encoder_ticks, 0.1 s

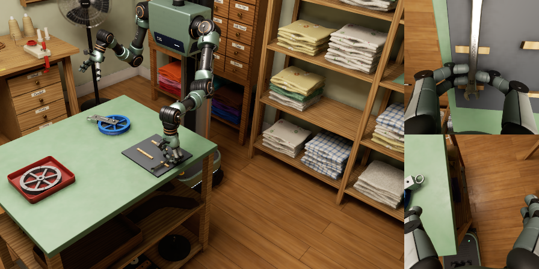R joints 3 17 136 15 -103 110, 480 -271 137, 56 0 -83, -11 -99 -8, 126, tips 0 -95 132, 12 94 133, -12 94 134. L joints 39 27 58 19 -97 74, 585 483 12, 3 5 -100, -2 -100 -5, 9, tips 0 14 129, 12 -12 130, -12 -12 130. Torso joints 660. Base. Camera 1544 1473 1087, -63 -54 -56, -67 74 4
2081,2243,3592,2220,877,3302,126,0,-95,132,12,94,133,-12,94,134,2488,2355,2708,2259,946,2894,9,0,14,129,12,-12,130,-12,-12,130,660,0,0,2048

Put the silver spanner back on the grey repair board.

2081,2243,3592,2220,877,3302,126,0,-95,132,12,95,133,-12,94,133,2488,2355,2707,2260,948,2893,0,0,5,124,12,-3,125,-12,-4,126,660,0,0,2048
